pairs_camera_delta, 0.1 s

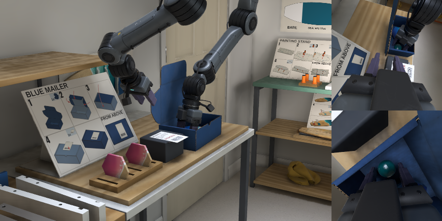R 74 111 1749, -16 98 13, -58 -20 79, 63. L -66 -36 1629, 36 51 78, 87 12 -48, 40. Base. Camera 589, -1 -97 -25

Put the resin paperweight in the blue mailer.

R: position x=+0 y=-1 z=+0 grip=+3 | L: position x=+0 y=+0 z=+0
